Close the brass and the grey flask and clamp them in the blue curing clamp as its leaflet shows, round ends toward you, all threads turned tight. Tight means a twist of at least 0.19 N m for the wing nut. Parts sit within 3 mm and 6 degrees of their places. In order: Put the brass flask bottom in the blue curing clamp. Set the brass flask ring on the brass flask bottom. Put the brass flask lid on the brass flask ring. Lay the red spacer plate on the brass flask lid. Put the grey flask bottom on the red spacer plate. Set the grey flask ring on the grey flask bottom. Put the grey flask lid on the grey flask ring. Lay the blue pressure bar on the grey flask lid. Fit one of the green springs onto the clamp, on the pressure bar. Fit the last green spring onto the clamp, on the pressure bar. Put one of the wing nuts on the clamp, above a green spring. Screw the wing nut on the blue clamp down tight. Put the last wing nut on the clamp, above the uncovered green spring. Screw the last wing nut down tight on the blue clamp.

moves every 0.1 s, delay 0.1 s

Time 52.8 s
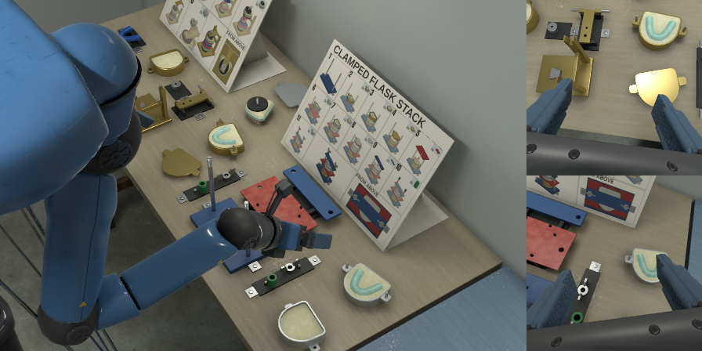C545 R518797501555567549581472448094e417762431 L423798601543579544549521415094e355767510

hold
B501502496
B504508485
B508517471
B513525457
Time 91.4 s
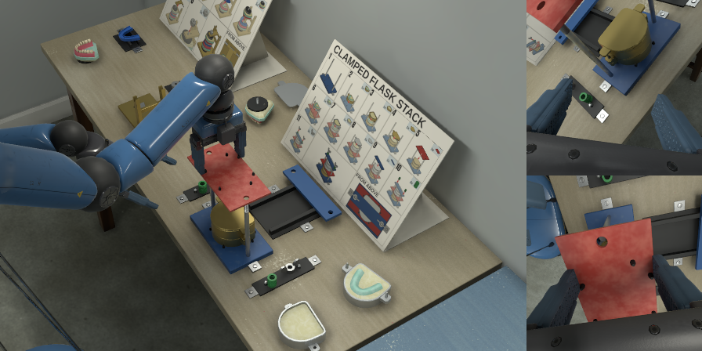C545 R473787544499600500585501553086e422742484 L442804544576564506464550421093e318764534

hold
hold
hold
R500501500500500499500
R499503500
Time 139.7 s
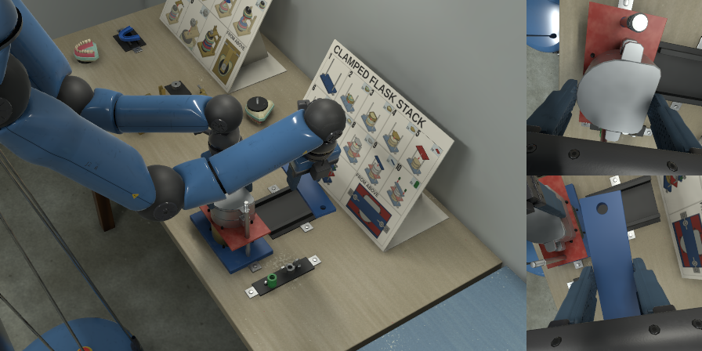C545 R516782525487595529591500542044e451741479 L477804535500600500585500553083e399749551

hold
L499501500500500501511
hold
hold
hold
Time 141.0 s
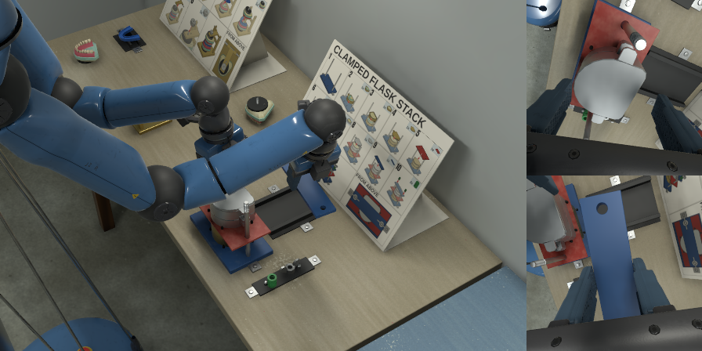C545 R516782525487595529591500542044e451741479 L477795540517599497562492578094e389753554

L497496521489462482500
L496497522487462483500
R492497502 L495497522485463484500
R481497506500499500500 L494497521483463484500
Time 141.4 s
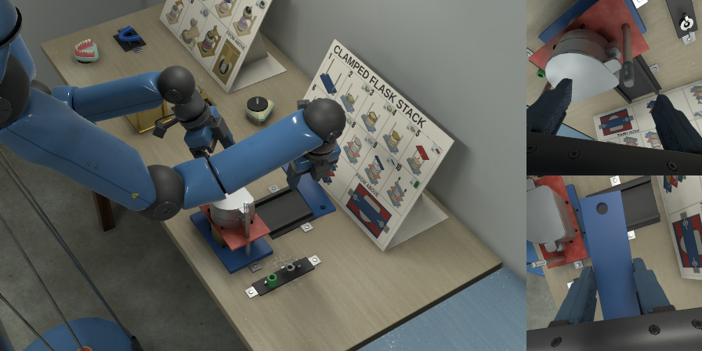C545 R515782526487595529591500542044e450742479 L476793550544590496507501600094e372757558

R466497511500497499500 L493497522480463484500
R454496516501496498500 L493497523479463485500
R446496517502497498500 L492499523477463486500
R445496516503497498500 L491501522475464487500
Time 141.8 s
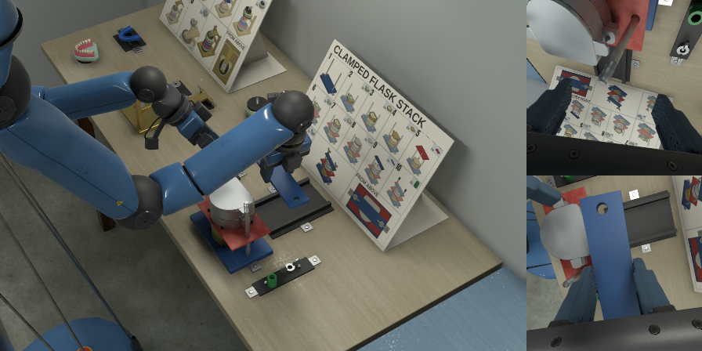C545 R497781532489595529589497546044e437749478 L473793560564576500457536583094e356758558

R449499512502496499500 L491504523473464488500
R456503509500496501500 L491507523472465489500
R469509505498496503500 L491509522471465490500
R484516502497497503500 L491510523470465491500
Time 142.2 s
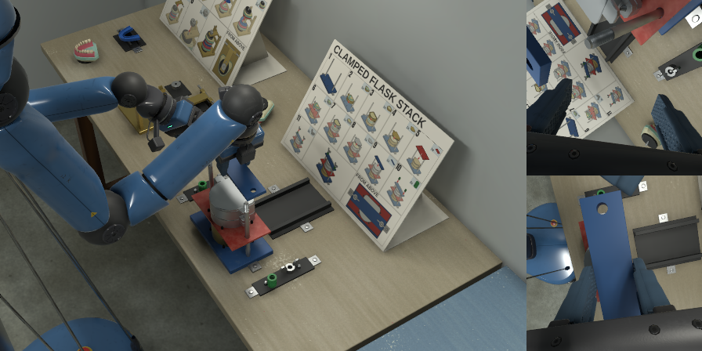C545 R478783536486595529586497551044e425754475 L469795570575566508435570528094e345757557

R494515501498498503500 L491511523469466491500
L490511522468466492500
L489510521469468493500
R500498499 L489509519472471494500
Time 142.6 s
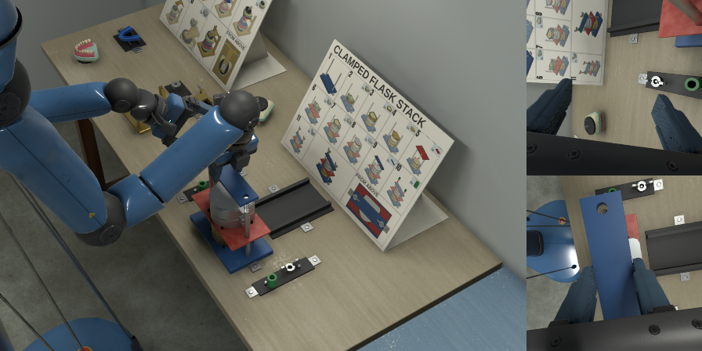C545 R476787537483595527585500553044e424754475 L465800580576563516447575460094e342756554

L490508516476474495500
L492507513479478496500
L493506511483482497500
L494504509487486498500
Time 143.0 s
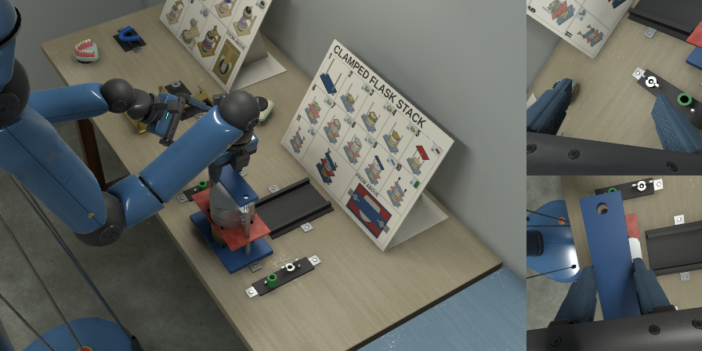C545 R476787536483595527585500553044e424754475 L461804586574564521472558423094e341756553

L496502506491491498500
hold
L499500500
hold
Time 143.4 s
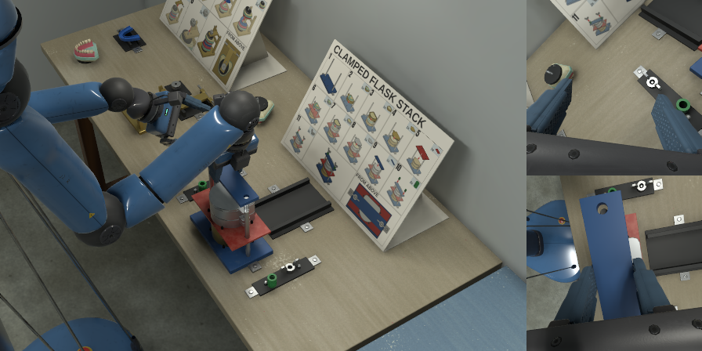C545 R476787536483595527585500553044e424754475 L460804588574564522479552417094e341756552

hold
hold
hold
L500500499
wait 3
R499499500
R499502500
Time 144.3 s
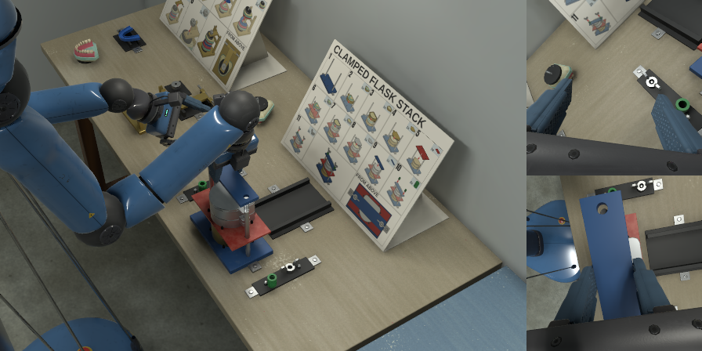C545 R476787536483595527585500553044e424754475 L460804588574564522479552417094e341756553

R499504499
R499504499
R500503499
R500502500
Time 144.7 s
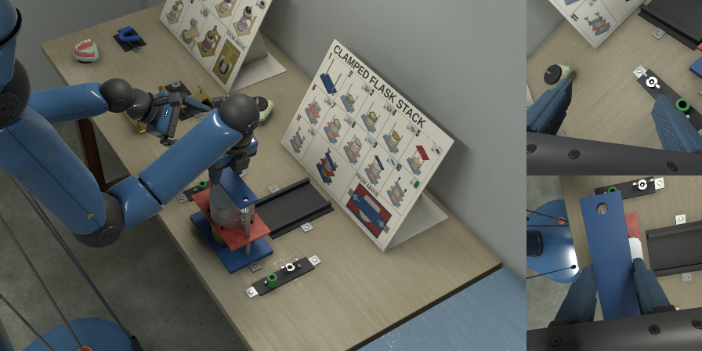C545 R476789536483595527585500553044e423754475 L460804588574564522479552417094e341756553

R500503500
R499504500
R499504499
R500503499
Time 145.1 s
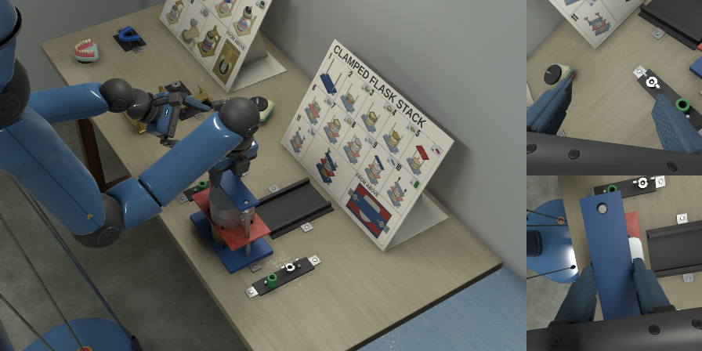C545 R476792536483595527585500553044e423754474 L460805588573564522479552417094e341756553

R500503499
R500504500
R500504500
R499504500
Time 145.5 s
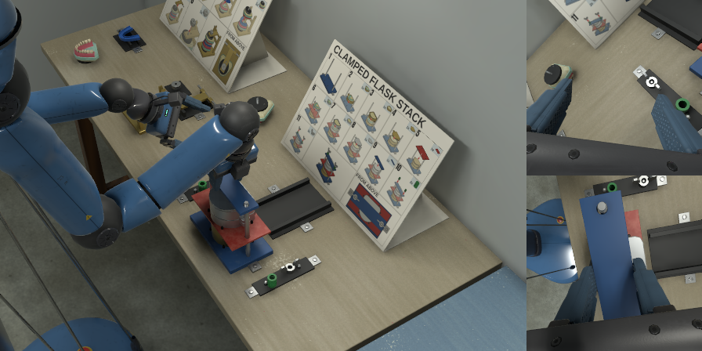C545 R476794536483595527585500553044e423754474 L460804588574564522479552417094e341756553

R499503500
R500502500
R500502499
R500502499
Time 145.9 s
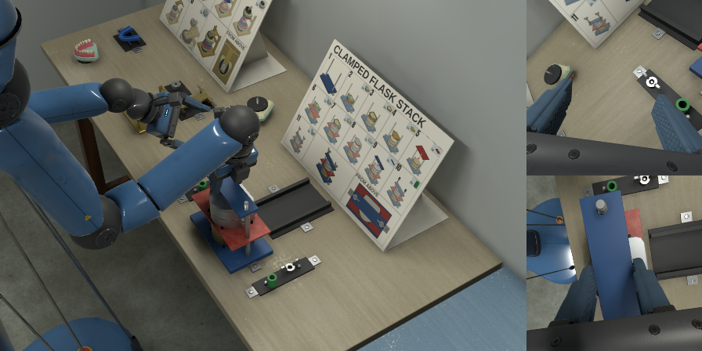C545 R476796536483595527585500553044e422755474 L460804588574564522479552417094e341756553

R500502500
R500503500
R499504500
R499504500
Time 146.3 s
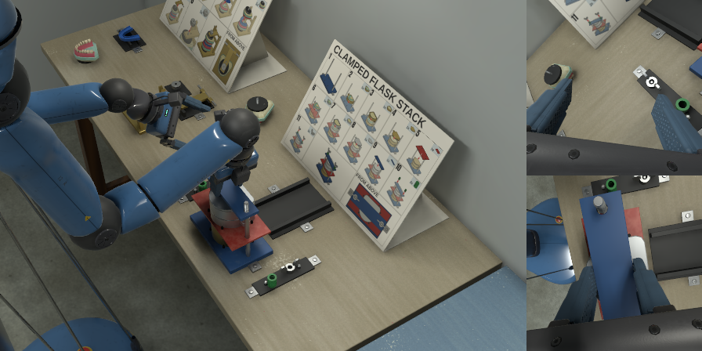C545 R476798536483595527585500553044e422755474 L460804588573564522479552417094e341756553

R500503500
R500503499
R500503499
R500503500
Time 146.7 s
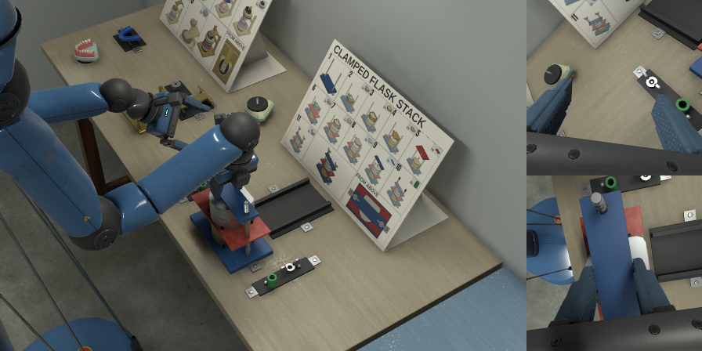C545 R476801536483595527585500553044e422755473 L460804588574564522479552417094e341756553

R500502500
hold
hold
R500498500
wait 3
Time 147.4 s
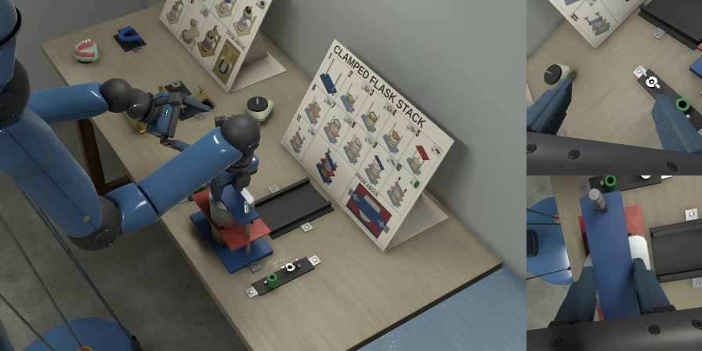C545 R476802536483595527585500553044e422755473 L460805588573564522479552417094e341756553

R499500500500500500514 L499499500500500500460
L499499500500500500460
L500500500500500500460
hold
L500500500500500500460
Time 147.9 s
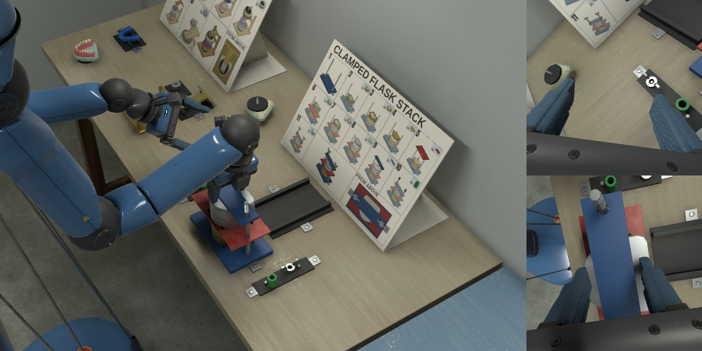C545 R476802536483595527585500553058e422755473 L460804588574564522479552417074e341756553

L500500500500500500464
hold
hold
R501495499501501499500 L500501496497499500500
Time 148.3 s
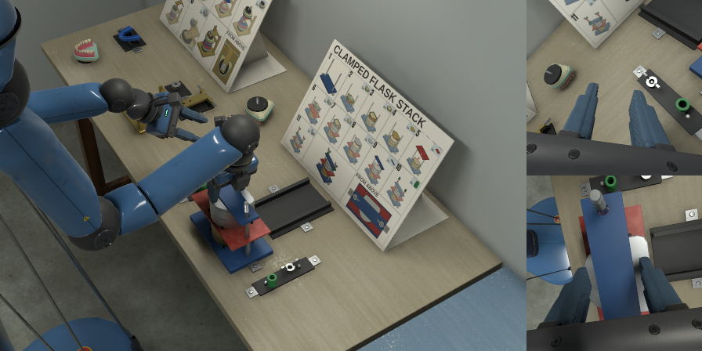C545 R476802536483595527585500553058e422755473 L460805588573564522479552417038e341756553

R502483499502503498500 L501505488491499500500
R504474497506508497500 L501509480484499499500
R509473492512515493500 L502512473478498498500
R513476487518522491500 L502514471476498498500
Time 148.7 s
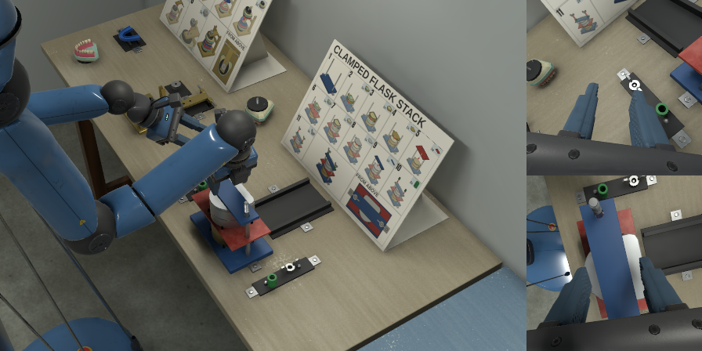C545 R478792535494592538591490541058e417756469 L461809580574567508482532407038e341756553

R517479483522527491500 L502516473478498498500
R520480479523531492500 L502516478481497498500
R523479474523534494500 L501516484485498499500
R526482470522536498500 L501513490490499500500
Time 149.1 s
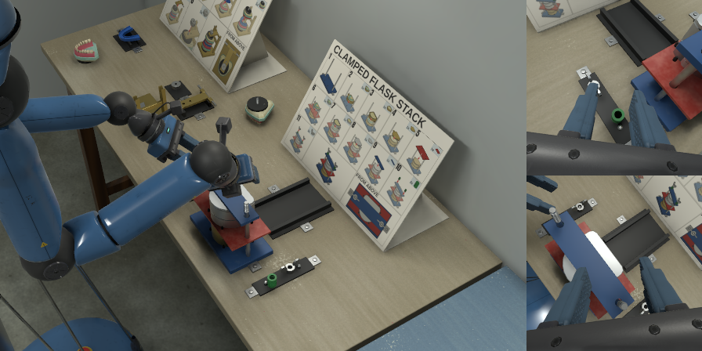C545 R487783525527574561596473490058e400758458 L462816570576565492486504401038e343756553

R529490464520539504500
R528506462517538508500 L500501499
R522531466512532508500 L500500500500500500500
R516549472507524507500
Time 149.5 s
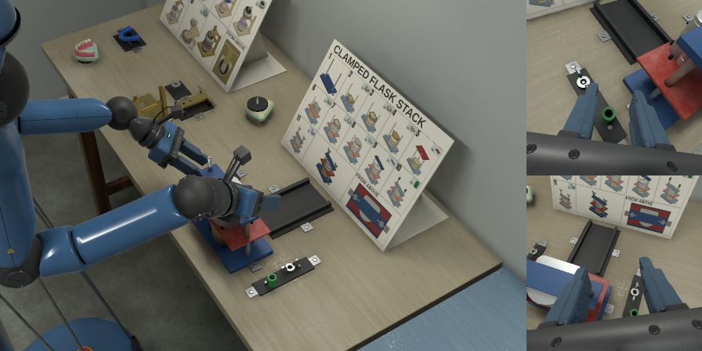C545 R498786510554563556577490437058e390757456 L462817569576565489486500401038e344756554

R510555480504515505500
R506552487502510504500
R504546491501507503500
R502537493501505502500
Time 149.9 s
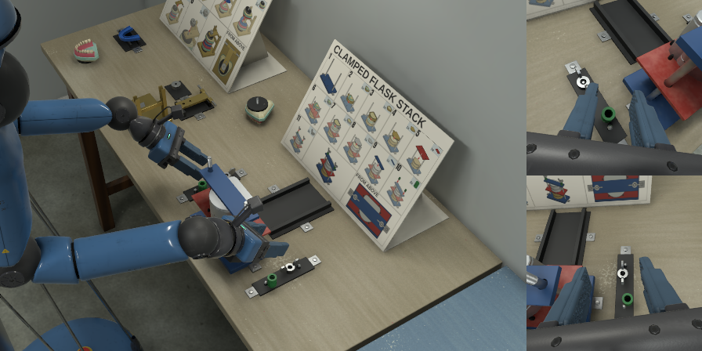C545 R502808504559564549565498424058e390757456 L462817569576565490486500401038e344756554

R501528495501504501500
R501519496500503501500
R500509498
hold
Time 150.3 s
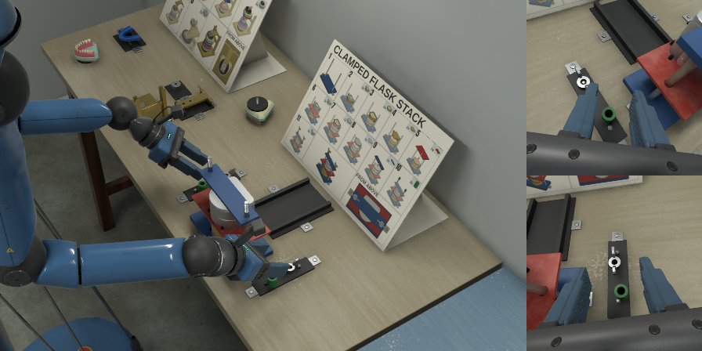C545 R502817502560564547562500421058e392757457 L462817569576565490486500401038e344756554

hold
R500511500500500500480 L500511500
R500522499 L500521500
R500523499 L500522500
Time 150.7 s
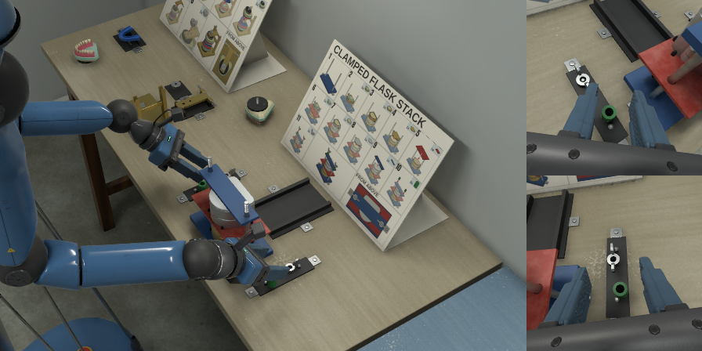C545 R502822502560564547562500421058e393758457 L462822569576565489486500401038e345757554

R500520500 L500520500
R500516500 L500517500
R500512499 L500512500
R500506499 L499506500
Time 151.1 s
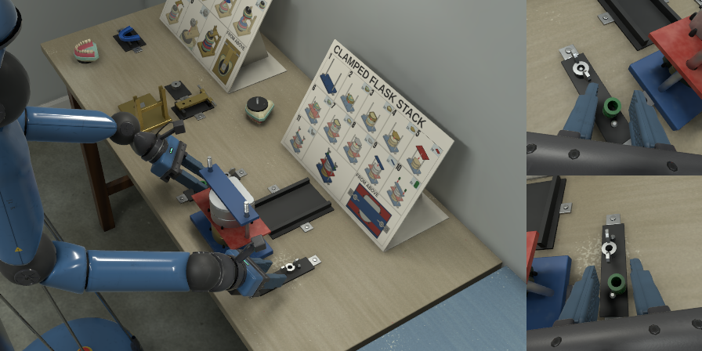C545 R502830502560564547562500421038e396758458 L462830569576564489486500401038e348757555

hold
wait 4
R500500500
hold
R501500500
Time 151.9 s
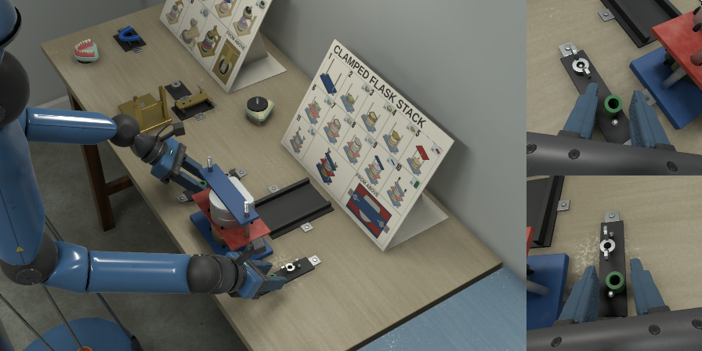C545 R502830501560564547562500421038e396758458 L462830569576565489486500401038e348757555

hold
R500500500
hold
R499500500500500500472 L500499500500500500471
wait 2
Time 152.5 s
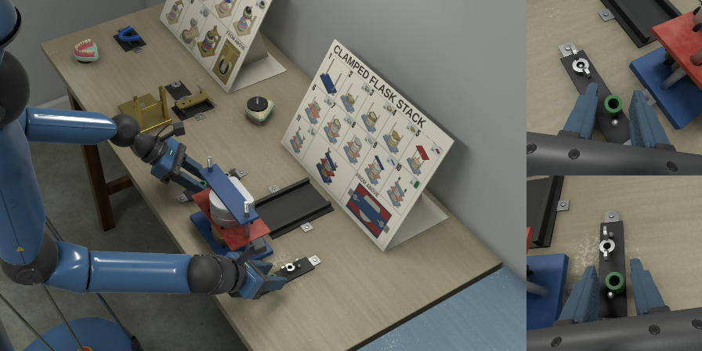C545 R502830501560564547562500421038e397758458 L462830569576565489486500401038e348757555

hold
hold
hold
R501492500 L500493500
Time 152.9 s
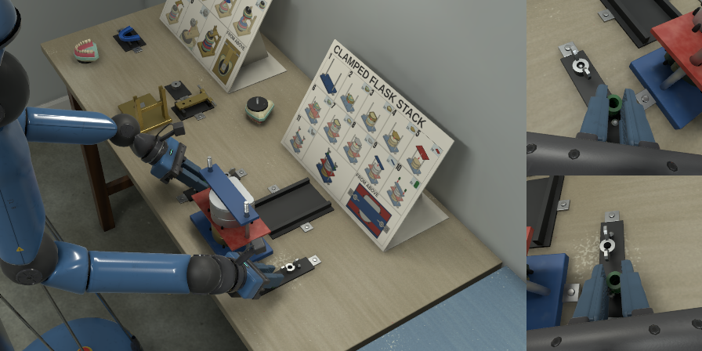C545 R502830501560564547562500421019e397758458 L462830569576565489486500401018e348757555

R501479500 L499481500
R500465501 L502466499500501500500
R497452504500498500500 L507453498500502499500
R493443511501496500500 L515449496499505499500
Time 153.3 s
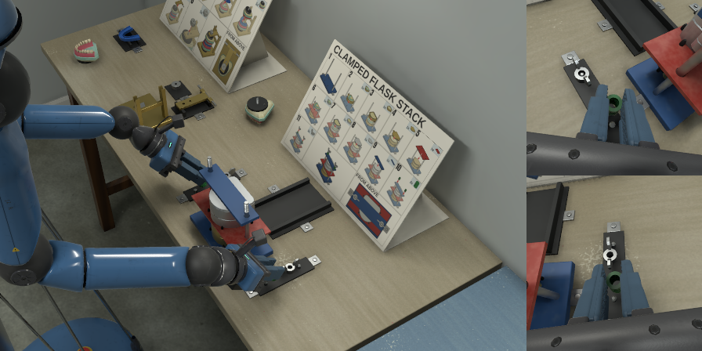C545 R502819502560565547562500421019e392757457 L463819569576565489485500401018e344756554

R490439518502495499500 L526452494499509499500
R488441521502494499500 L532460494499510499500
R487446522501493500500 L531467496500509500500
R485454521500494500500 L526474498501507501500
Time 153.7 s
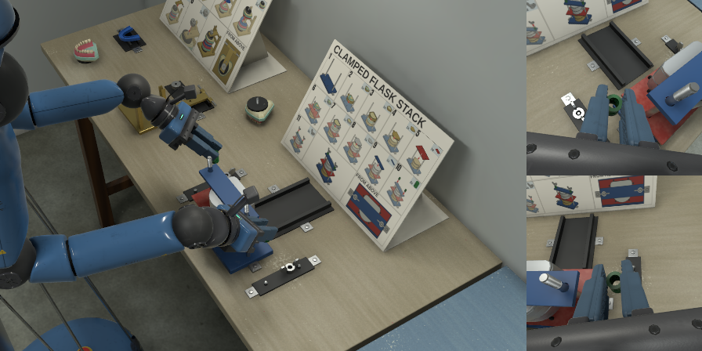C545 R497793509557563553568500426019e388757454 L473799566574564479473499404018e355758557

R483464521499495500500 L520480499501505501500
R484480520 L512487499500503500500
R487499516500498500500 L504494499500502500500
R491508510
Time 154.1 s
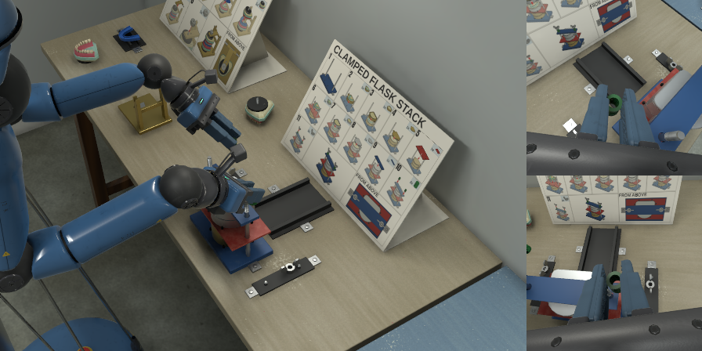C545 R491780518554564555572500430019e388757452 L481792566572565475467500406018e362758559

R496505504500499500500
hold
hold
hold
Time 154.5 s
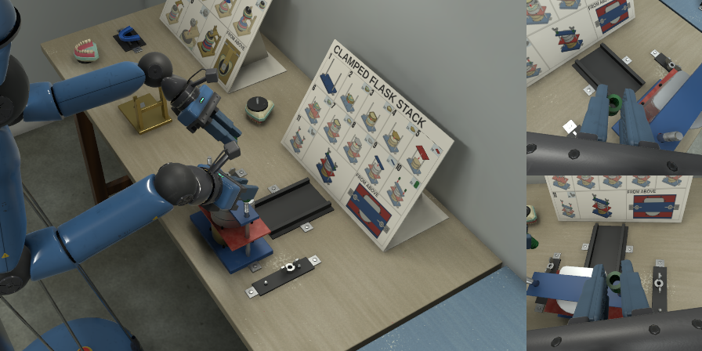C545 R489782520553564556573500431019e388757452 L481792566572565474466500406018e362758559

hold
R499501500
R499504500
R499505500
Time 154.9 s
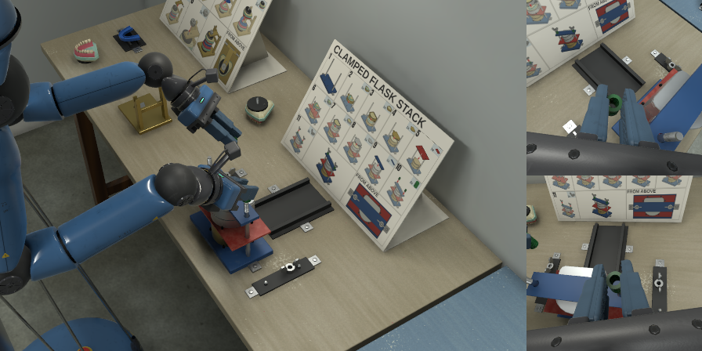C545 R489783520553564556573500431019e387757452 L481792566572565474467500406018e362758559

R500505500
R500505500
R500505500
R499504500
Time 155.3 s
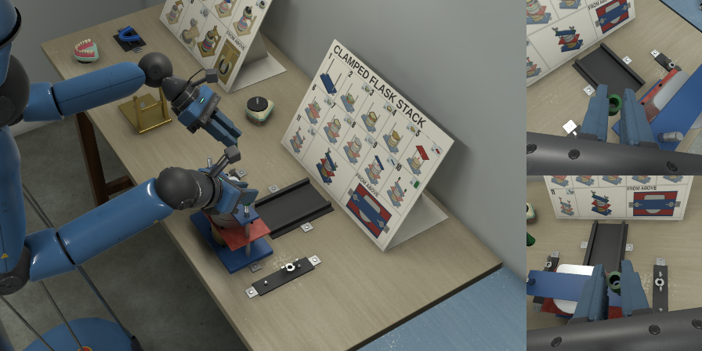C545 R489786520553564556573500431019e387757451 L481792566572565474467500406018e362758559

R499504500
R500505500
R500505500
R500505500
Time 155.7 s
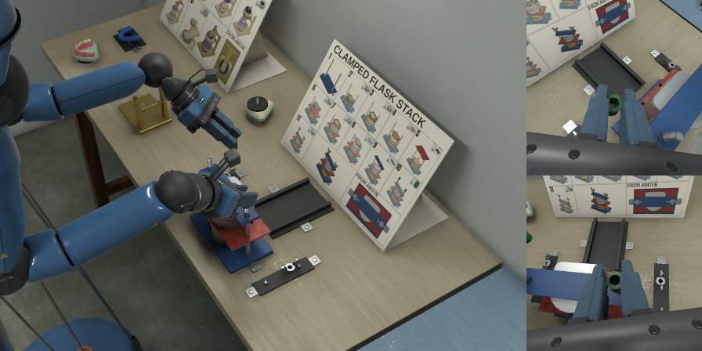C545 R489788520553564556573500431019e387756451 L481792566572565474467500406018e362758559

R500506500
R500505500
R500505499
R500505499499500500500
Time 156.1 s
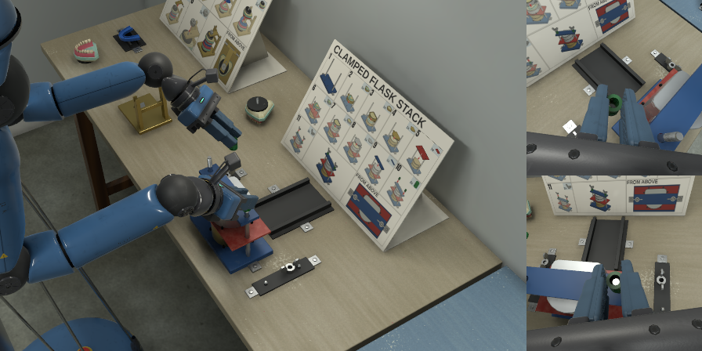C545 R489790520553564556573500431019e387756451 L481792566572565474467500406018e362758559

R500504500
R500503500
R500504500
R500504500
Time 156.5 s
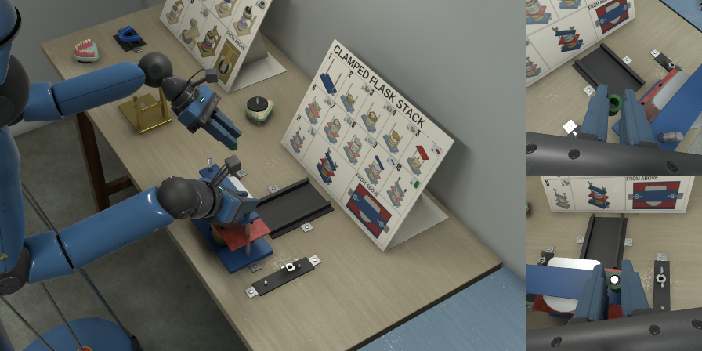C545 R489792520553565555573499431019e387756451 L481792566572565474467500406018e362758559

R500504500
R500505500
R500506500
R500504500
